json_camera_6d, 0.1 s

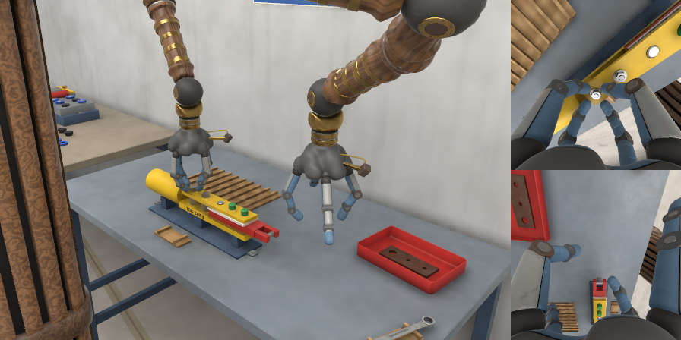R 154 103 1144, 0 92 39, -100 1 0, 79, tips 0 -50 179, 144 0 160, 0 49 179, -144 0 160. L -190 41 1464, 0 92 38, 76 25 -60, 34, tips 0 27 179, 27 -1 179, 1 -27 179, -27 -1 179. Base. Camera 735, 0 -92 -38
{"right": {"position": [0.154, 0.103, 1.144], "rotation": [0.005, 0.388, -0.922, -1.000, 0.005, -0.003], "gripper": 0.079, "thumb": [0.000, -0.050, 0.179], "index": [0.144, 0.000, 0.160], "middle": [0.000, 0.049, 0.179], "ring": [-0.144, 0.000, 0.160]}, "left": {"position": [-0.190, 0.041, 1.464], "rotation": [0.649, -0.288, 0.704, 0.760, 0.251, -0.599], "gripper": 0.034, "thumb": [0.000, 0.027, 0.179], "index": [0.027, -0.001, 0.179], "middle": [0.001, -0.027, 0.179], "ring": [-0.027, -0.001, 0.179]}, "base": [0.000, 0.000, 0.000]}

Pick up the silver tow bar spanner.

{"right": {"position": [0.154, 0.103, 1.144], "rotation": [0.005, 0.388, -0.922, -1.000, 0.006, -0.003], "gripper": 0.080, "thumb": [0.000, -0.050, 0.179], "index": [0.147, 0.000, 0.156], "middle": [0.000, 0.050, 0.179], "ring": [-0.146, 0.000, 0.157]}, "left": {"position": [-0.188, 0.037, 1.463], "rotation": [0.642, -0.297, 0.707, 0.767, 0.246, -0.593], "gripper": 0.034, "thumb": [0.000, 0.027, 0.178], "index": [0.027, 0.001, 0.179], "middle": [0.000, -0.027, 0.179], "ring": [-0.026, 0.000, 0.179]}, "base": [0.000, 0.000, 0.000]}
